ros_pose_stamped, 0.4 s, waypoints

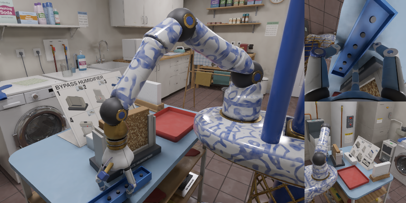R 289 474 851, 0 0 -100, 99 -14 0, 64, tips 0 -40 147, 34 21 146, -34 21 146. Base. Camera -57 785 1294, 55 -76 -34, -81 -58 -1
pose: {position: {x: 0.2894, y: 0.4742, z: 0.8511}, orientation: {x: -0.755, y: -0.656, z: 0.001, w: 0.002}}
gripper: {position: 0.0635}
thumb: {thumb_x: 0.0000, thumb_y: -0.0396, thumb_z: 0.1469}
index: {index_x: 0.0338, index_y: 0.0210, index_z: 0.1464}
middle: {middle_x: -0.0340, middle_y: 0.0209, middle_z: 0.1460}
base: {forward: 0.0000, left: 0.0000, turn_left: 0.000}

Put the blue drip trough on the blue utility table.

pose: {position: {x: 0.2896, y: 0.4743, z: 0.8461}, orientation: {x: -0.752, y: -0.659, z: 0.000, w: 0.010}}
gripper: {position: 0.0486}
thumb: {thumb_x: 0.0000, thumb_y: -0.0219, thumb_z: 0.1420}
index: {index_x: 0.0262, index_y: 0.0103, index_z: 0.1436}
middle: {middle_x: -0.0256, middle_y: 0.0093, middle_z: 0.1428}
